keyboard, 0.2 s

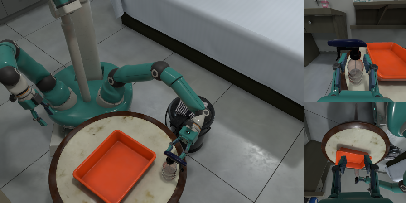R -436 958 734, 36 93 -11, 28 0 96, 50. L 91 1052 612, -59 12 -80, -80 5 60, 47. Camera 1682, 0 76 65, 100 0 0

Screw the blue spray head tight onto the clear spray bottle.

R> d2 f1 i2 j7 L> d9 f15 w7 i3 e4 l2 z37
